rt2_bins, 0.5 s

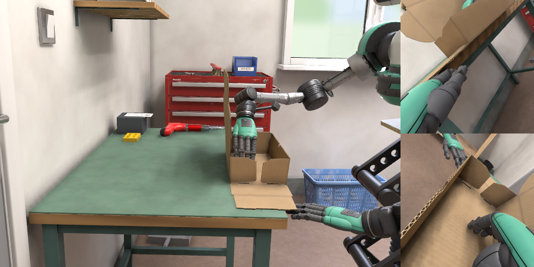R 526 -3 795, 2 3 -100, 0 100 3, 96, tips 15 -13 123, 21 106 124, 5 105 125, -12 107 122, -28 105 102. L 368 326 695, 37 -29 -88, -70 55 -47, 29, tips 55 -104 74, 27 -143 97, 4 -153 102, -17 -145 97, -40 -122 85. Base. Camera 624 1189 1152, 5 -97 -22, -100 -6 2

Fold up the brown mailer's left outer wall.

0 128 128 126 128 128 128 0 128 128 128 128 128 128 128 130 128 128 128 128 128 128 128 140 123 181 136 138 98 177 128 128 128 128 128 128 128 128 128 128 128 128 128 128 128 128 128 128
